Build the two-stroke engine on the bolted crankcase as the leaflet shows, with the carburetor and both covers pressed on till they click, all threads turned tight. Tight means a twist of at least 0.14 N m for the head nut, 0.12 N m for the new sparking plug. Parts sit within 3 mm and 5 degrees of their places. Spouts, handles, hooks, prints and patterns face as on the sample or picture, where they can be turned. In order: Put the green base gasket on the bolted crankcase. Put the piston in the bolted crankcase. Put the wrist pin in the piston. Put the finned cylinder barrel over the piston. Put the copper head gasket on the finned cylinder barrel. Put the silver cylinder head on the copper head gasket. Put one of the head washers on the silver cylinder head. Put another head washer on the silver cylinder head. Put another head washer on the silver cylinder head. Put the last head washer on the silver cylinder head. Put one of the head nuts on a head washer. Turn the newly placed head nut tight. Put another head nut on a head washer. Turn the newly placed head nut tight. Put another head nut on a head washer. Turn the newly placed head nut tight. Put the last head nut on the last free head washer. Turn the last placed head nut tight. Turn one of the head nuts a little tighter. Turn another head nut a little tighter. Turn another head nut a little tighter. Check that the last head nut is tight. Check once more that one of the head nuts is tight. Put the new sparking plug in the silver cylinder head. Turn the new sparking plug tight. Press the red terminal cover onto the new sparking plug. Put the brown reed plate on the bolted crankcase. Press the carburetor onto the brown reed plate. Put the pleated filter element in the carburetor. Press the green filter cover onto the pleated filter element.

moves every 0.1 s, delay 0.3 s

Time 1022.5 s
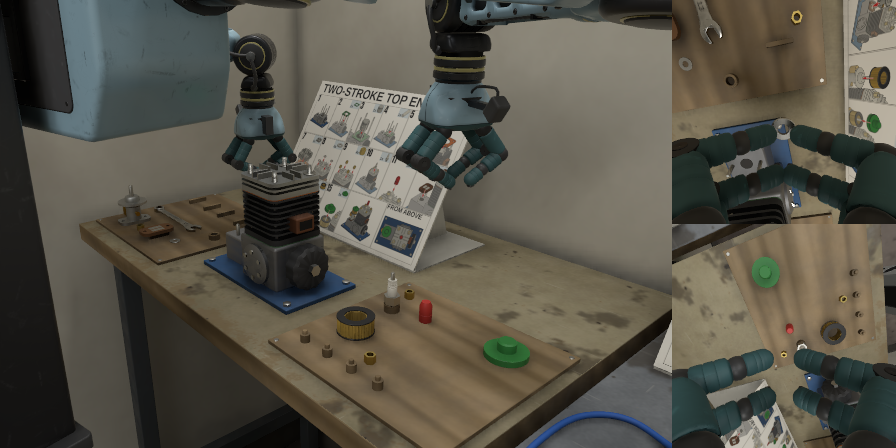C520 R536553431500600501408500462014t519485609i519515609m481515609r481485609e556491357 L466571512500600501588499547009t519512609i519487609m481493607r481506608e393495509

L510477436500520500500
L510486433499519501500
L511494432499518501500
L511500432499517501500
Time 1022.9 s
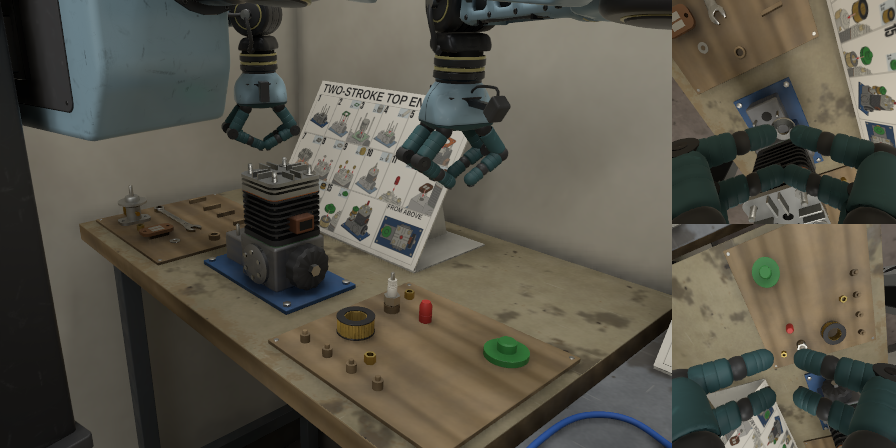C520 R536553431500600501408500462014t519485609i519515609m481515609r481485609e556491357 L470556495501600500597499525009t519512609i519487609m481493607r481506608e395489509

L510504435499514500500
L509504440499511500500
L506503453499508499500
L504502467
